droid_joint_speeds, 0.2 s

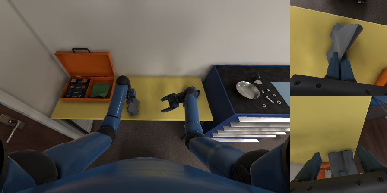R joints 9 17 70 43 -93 -98, 534 -136 83, 2 68 -73, -100 3 0, 86. L joints -10 21 80 7 -100 11, 554 102 116, 0 -12 -99, 0 99 -12, 7. Torso joints 774. Base. Head 0 57. Camera 100 0 887, 54 0 -84, 0 -100 0

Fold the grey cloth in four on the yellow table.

[0.00, 0.00, 0.01, 0.00, 0.00, 0.00, 0.09, 0.27, -0.10, -0.04, 0.30, 0.18, -0.24, 0.92, 0.000, 0.000, 0.000, 0.00, 0.00, 0.00]
